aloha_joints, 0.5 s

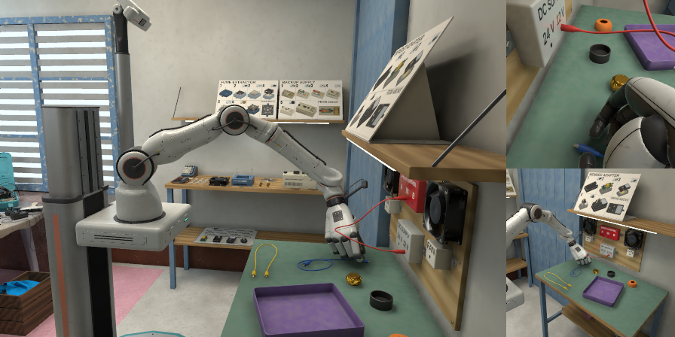R joints -17 58 69 -63 64 138, 822 75 798, 47 7 -88, -16 -97 -16, 11, tips 24 43 155, 25 90 157, 9 62 105, -14 57 94, -30 55 84. Torso joints 517. Base. Camera 610 -1060 1297, -14 97 -18, 99 15 1
[-0.289, 1.016, 1.207, -1.108, 1.120, 2.409, 0.08, 0.024, 0.043, 0.155, 0.025, 0.090, 0.157, 0.009, 0.062, 0.105, -0.014, 0.057, 0.094, -0.030, 0.055, 0.084, 0.517, 0.000, 0.000, 0.000]

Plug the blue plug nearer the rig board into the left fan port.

[-0.288, 1.049, 1.197, -1.118, 1.099, 2.441, 0.08, 0.024, 0.043, 0.154, 0.025, 0.089, 0.156, 0.009, 0.062, 0.106, -0.014, 0.056, 0.093, -0.030, 0.056, 0.083, 0.517, 0.000, 0.000, 0.000]
